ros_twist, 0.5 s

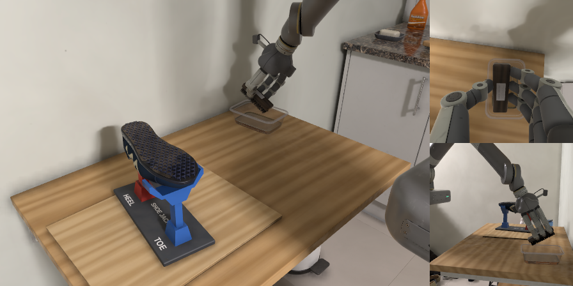R 797 -184 131, 49 10 -87, 19 -98 0, 28, tips 0 -27 175, 30 24 178, 0 24 178, -30 25 177. Base. Camera -43 613 588, 70 -52 -49, -60 -80 -1

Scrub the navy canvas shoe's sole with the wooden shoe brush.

twist: {linear: {x: -0.062, y: 0.191, z: 0.107}, angular: {x: 0.11, y: 0.16, z: -0.36}}
gripper: {position: 0.013}
thumb: {thumb_x: 0.000, thumb_y: 0.000, thumb_z: 0.000}
index: {index_x: 0.000, index_y: 0.000, index_z: 0.000}
middle: {middle_x: 0.000, middle_y: 0.000, middle_z: 0.000}
ring: {ring_x: 0.000, ring_y: 0.000, ring_z: 0.000}
cmd_vel: {linear: {x: 0.000, y: 0.000}, angular: {z: 0.000}}
